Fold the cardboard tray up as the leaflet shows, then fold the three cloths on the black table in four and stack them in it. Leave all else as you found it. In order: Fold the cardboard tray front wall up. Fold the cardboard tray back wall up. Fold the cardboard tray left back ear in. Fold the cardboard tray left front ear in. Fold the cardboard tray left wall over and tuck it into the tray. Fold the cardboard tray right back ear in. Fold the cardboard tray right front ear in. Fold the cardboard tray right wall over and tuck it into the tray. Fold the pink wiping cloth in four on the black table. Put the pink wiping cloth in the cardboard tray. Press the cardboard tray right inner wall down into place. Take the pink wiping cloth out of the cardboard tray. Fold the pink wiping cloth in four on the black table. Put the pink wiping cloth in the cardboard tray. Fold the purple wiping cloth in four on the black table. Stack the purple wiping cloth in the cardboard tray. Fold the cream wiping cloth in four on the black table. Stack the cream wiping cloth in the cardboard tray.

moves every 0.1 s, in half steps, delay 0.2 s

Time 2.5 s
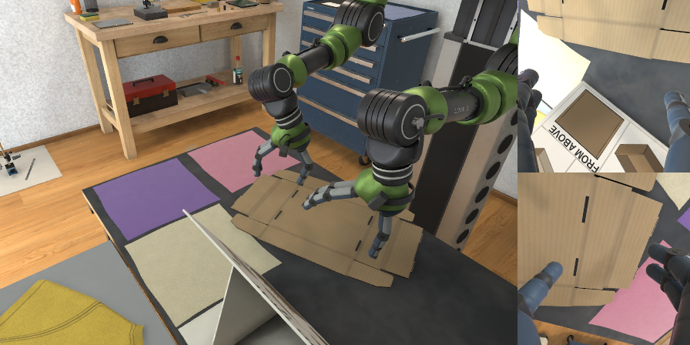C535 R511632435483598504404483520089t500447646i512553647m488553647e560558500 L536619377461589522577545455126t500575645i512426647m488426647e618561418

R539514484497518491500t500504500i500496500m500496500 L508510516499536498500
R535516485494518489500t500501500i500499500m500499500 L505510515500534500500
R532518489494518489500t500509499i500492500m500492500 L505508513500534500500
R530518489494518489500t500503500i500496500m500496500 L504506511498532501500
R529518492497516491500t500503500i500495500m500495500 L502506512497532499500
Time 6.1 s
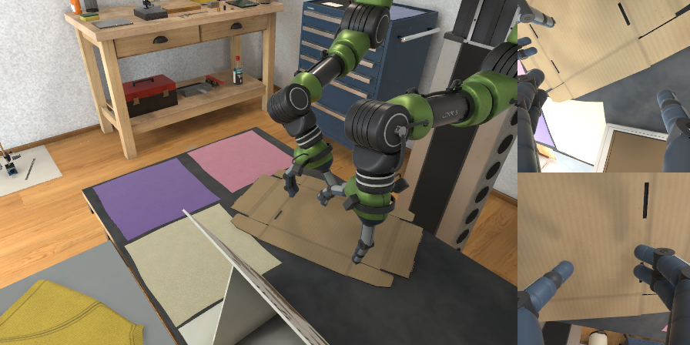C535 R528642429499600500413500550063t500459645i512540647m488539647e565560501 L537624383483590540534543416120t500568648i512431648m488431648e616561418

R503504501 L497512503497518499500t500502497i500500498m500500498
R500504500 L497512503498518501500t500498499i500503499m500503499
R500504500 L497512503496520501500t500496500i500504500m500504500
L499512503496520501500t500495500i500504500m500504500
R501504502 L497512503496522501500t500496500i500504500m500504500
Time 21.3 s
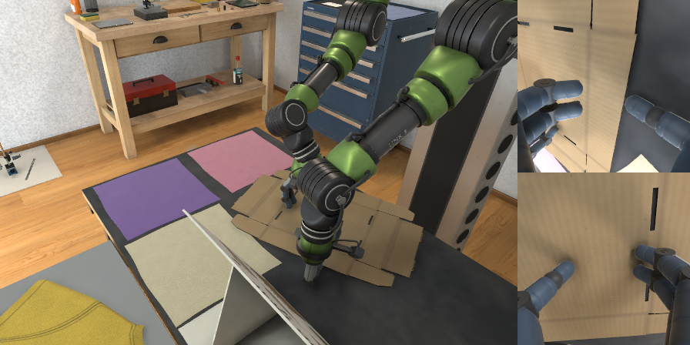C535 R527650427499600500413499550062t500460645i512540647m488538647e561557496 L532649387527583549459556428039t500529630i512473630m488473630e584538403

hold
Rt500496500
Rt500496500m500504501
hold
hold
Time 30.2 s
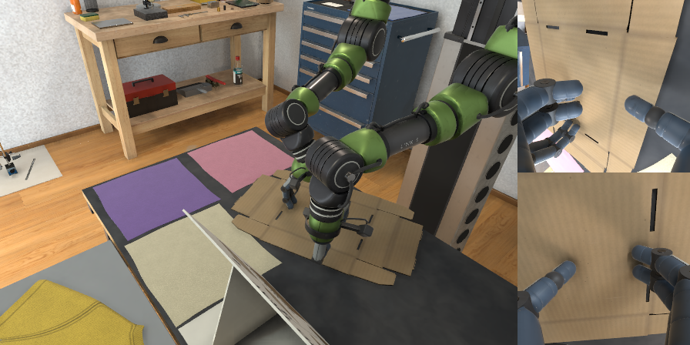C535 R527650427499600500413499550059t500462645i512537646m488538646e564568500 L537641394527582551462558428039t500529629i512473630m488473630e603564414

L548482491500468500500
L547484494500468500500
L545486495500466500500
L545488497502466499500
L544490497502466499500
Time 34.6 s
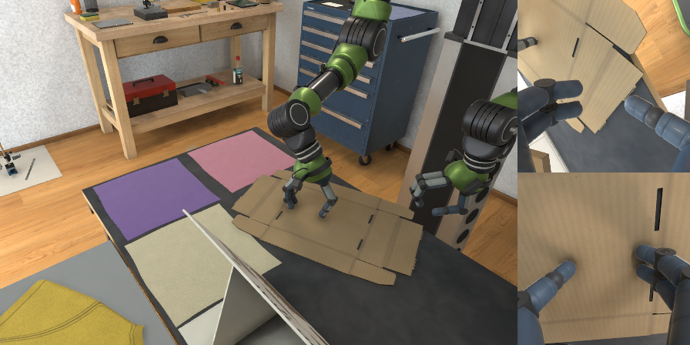C535 R528650427499600500413499550063t500461645i512541647m488542646e564568500 L591638413445583503583556495039t500529629i512473630m488473630e681565455

R526508495 L494510566502460499500
R526508495 L491510565502460499500
R525508493 L492512560502462499500
R525508493 L491512558501462497500
R527508492 L492514554501462497500
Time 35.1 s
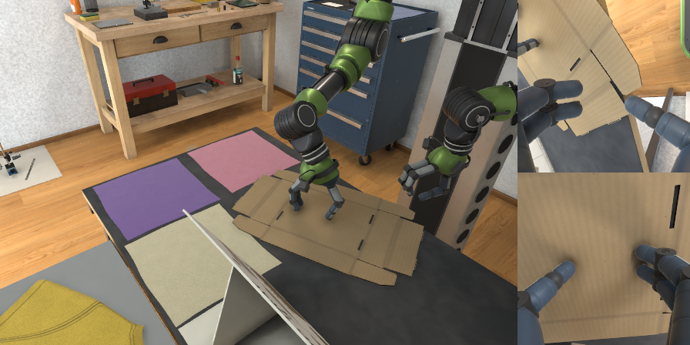C535 R532650425499600500413499550063t500461645i512541647m488542647e566568500 L590640427447584487581555520039t500529629i512473630m488473630e689563436

R528508494 L491512548501464497500
R528508494 L493514539502464499500
R526506495 L494514532502464499500
R526506495 L496514525501466497500
R524506496 L497514516501466497500
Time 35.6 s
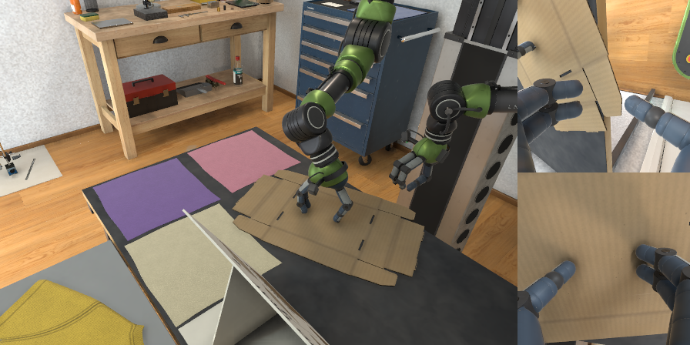C535 R536650423499600500413499550063t500461645i512541647m488542647e568569500 L588643438453584473573554542039t500529629i512473630m488473630e682566422

R524506496 L496516508501466497500
R522506496 L494520502502466499500
R520506495 L490524497504468499500
R516506497 L488530491503468497500
R515506499 L487532488503468497500
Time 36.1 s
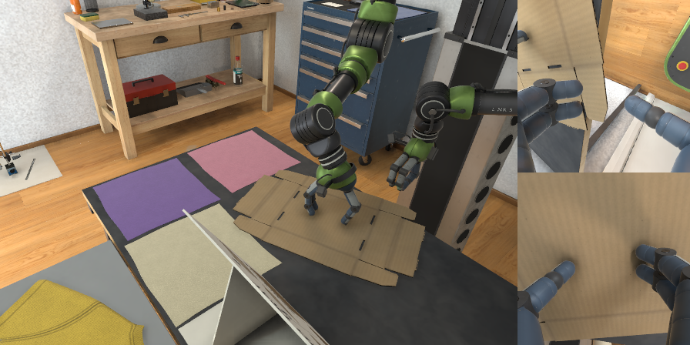C535 R541650421499600500413499550063t500461645i512541647m488542647e569569500 L587647441463585463560553560039t500529629i512473630m488473630e675569421

R511506500 L486534484501468497500
R509506501 L485534482502470499500
L489524487502480499500
hold
Ri500498500
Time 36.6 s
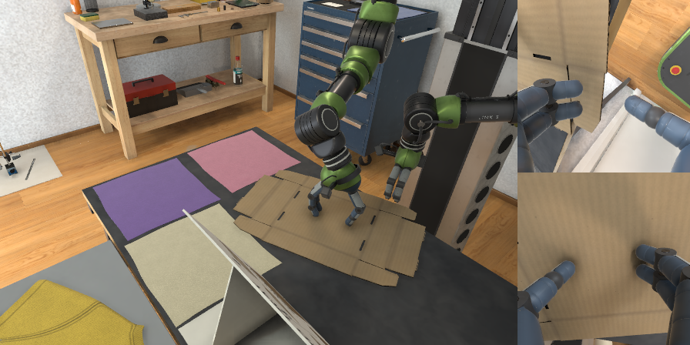C535 R543650420499600500413499550064t500461645i512541647m488542647e570569500 L584654438474586457545550574039t500529629i512473630m488473630e670571426

hold
hold
hold
R500500506 L495500504498498501500
R494496508 L489500506497498503500
R489494510 L484500510495500504500
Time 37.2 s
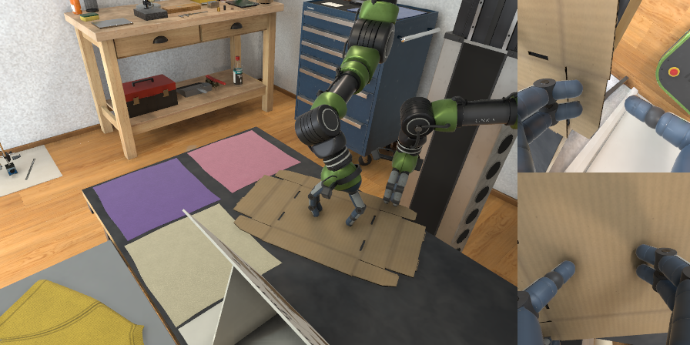C535 R543650420499600500413499550064t500461645i512541647m488542647e570569500 L584655437476587456542550576039t500529629i512473630m488473630e669571427

R485492512t500499500 L484498510493500505500
R481494513500498500500i500501500 L484498508492500503500
R480496516i500501500 L483498506492500503500
R479498518500496500500 L484500502493500505500
R479498518 L485500499493500505500
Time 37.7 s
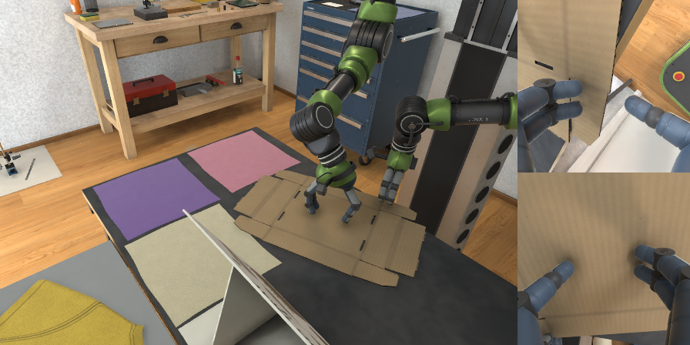C535 R540649422500600500413500549063t500460645i512540647m488540647e569569500 L580655438475584452540554574039t500529629i512473630m488473630e666572426

R480498520499498498500 L485500495
R480498520 L485500495
R481500517500498500500 L485500493
R480502516500498500500 L487500492
R484506514 L486500490
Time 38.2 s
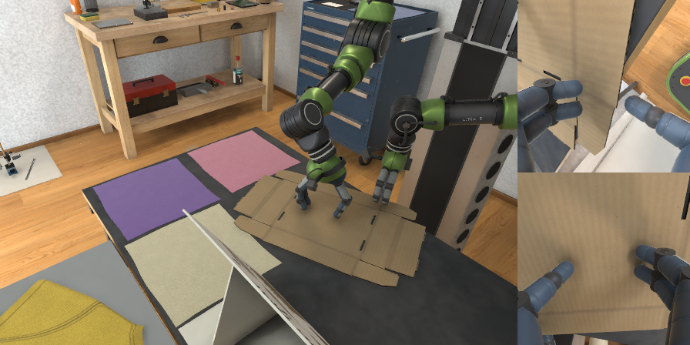C535 R535649425501600500412501548063t500460645i512540647m488540647e568569501 L576655437473582450539557572039t500529629i512473630m488473630e663573427

R486508514 L488500491
R491506510 L492498494
Rm500501500 L497498497
hold
hold
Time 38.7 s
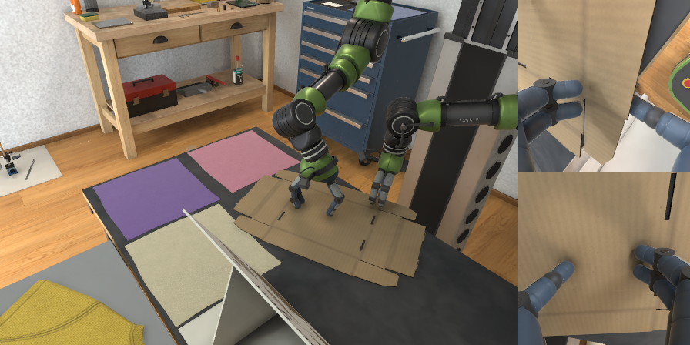C535 R532650428501600500412501547062t500460645i512540646m488538646e566569502 L574656435473582450539557572039t500529629i512473630m488473630e661573428

Rm500503500
hold
R503508501m500504500
R503512501
R503514501
Rm500503501
R501514502t500499501i500501501
hold
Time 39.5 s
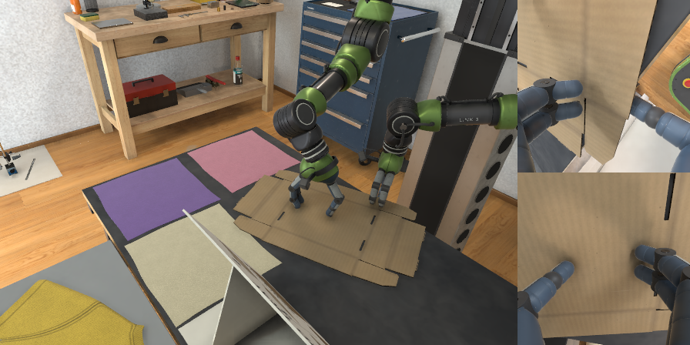C535 R532650428500600500412500547063t500460645i512540646m488540646e566569501 L574655435473582450539557572039t500529629i512473630m488473630e661573428

hold
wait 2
Rt500498500 L500496500
Ri500501502m500504502 L500492500
L500488500
R503516501i500502502 L499488498
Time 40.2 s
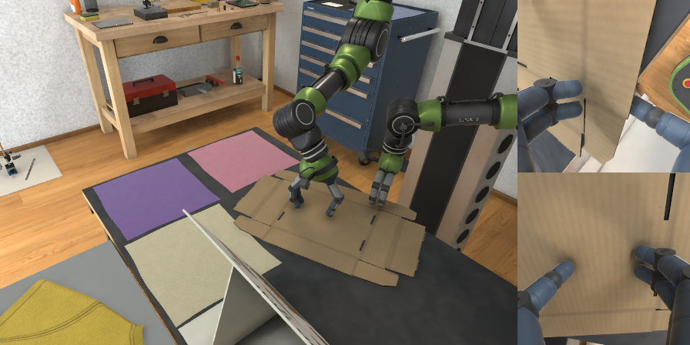C535 R532650428500600500412500547063t500460645i512540646m488539646e566569501 L574655435473582450539557572039t500529629i512473630m488473630e661573428

L499486498
Ri500502501 L497486499
R501514504
hold
L500496500
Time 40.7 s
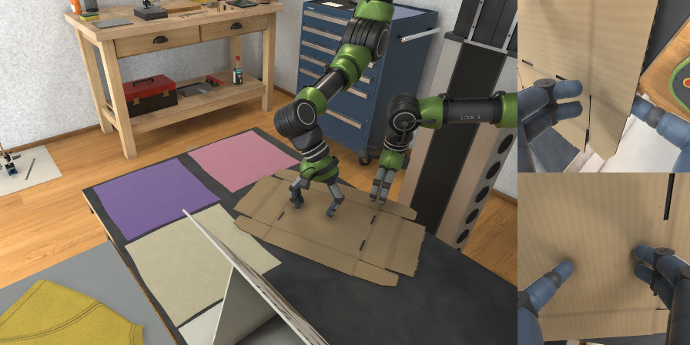C535 R532650428499600500412499547063t500459645i512540647m488540647e566569501 L574653435473582449539557572040t500530630i512473630m488473630e662573428

Rm500505501
Rt500498501 Lt500497499
hold
Ri500503501
Ri500503500m500505500 L499494498
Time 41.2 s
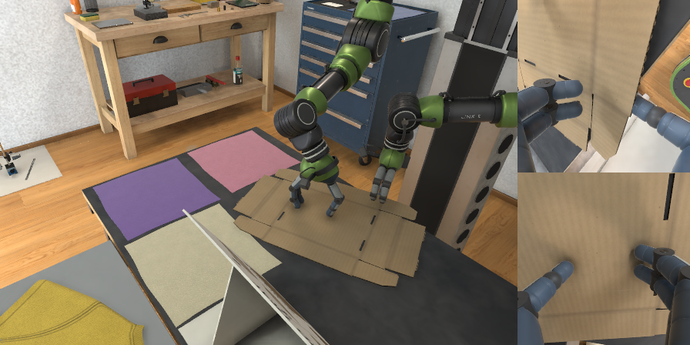C535 R532650428499600500412499547064t500459645i512540647m488540647e566569501 L574652435473582449539558572041t500531630i512473630m488473630e662573428

L497488499t500496498
L495484498
L493482498
L489482498
Rt500498500m500505501 L484480497t500495498
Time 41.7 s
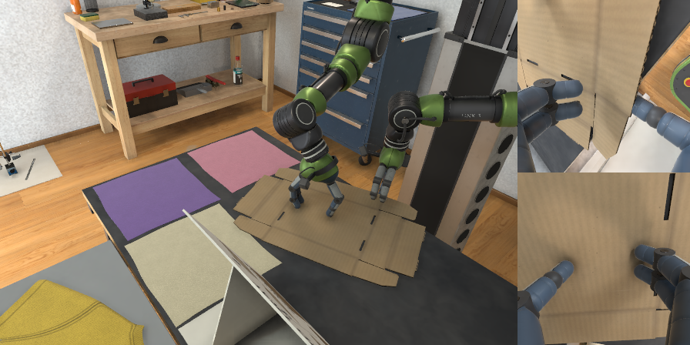C535 R532650428500600500412500547064t500459646i512540646m488540646e566569501 L574651434473582449539558572041t500531630i512473630m488473630e662573428

L482482496
R503516503 L480482497t500494498
Rt500497500 L483486500
Lt500493497
hold
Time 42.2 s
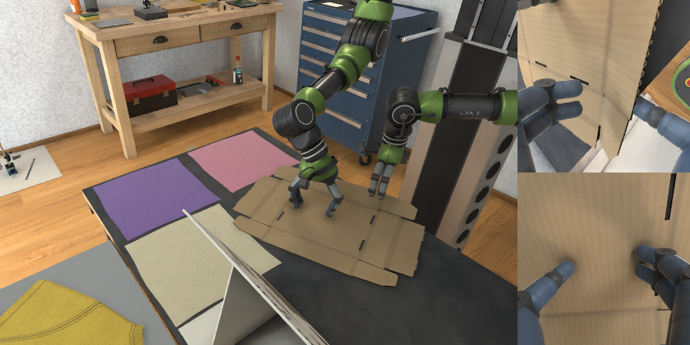C535 R531650428500600500412500547064t500460646i512541646m488541646e566569501 L572648434473582449539557572041t500531630i512473630m488473630e661573429

hold
Rt500496500i500501501 Lt500493498
hold
L494496500
Rm500503501 L490490497
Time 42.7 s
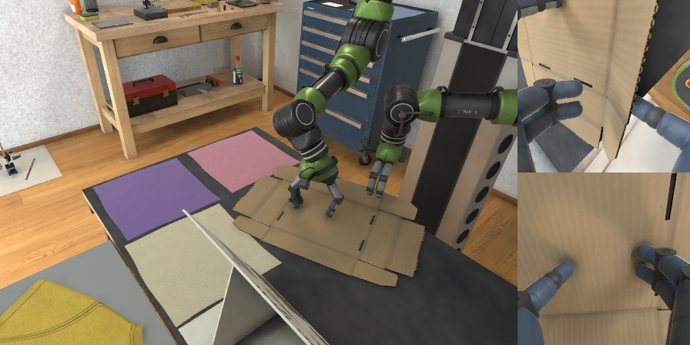C535 R531650427500600500412500547064t500460645i512541646m488541646e566569501 L571647434473582449539558572040t500529629i512473630m488473630e660573429

L485484495
L483480493t500495498
Rt500496501i500500501 L480480492
L480482490
L479482488t500496498
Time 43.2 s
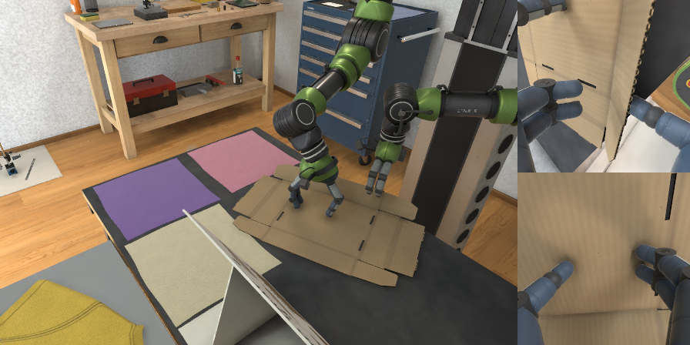C535 R531650427500600500412500547064t500459645i512541647m488541646e566569501 L569645433473582449539557572039t500528629i512473630m488473630e660574430

Rm500503501 L478484487
L478486487
L478488485
Rt500498500 L478490485t500496499
L479494482
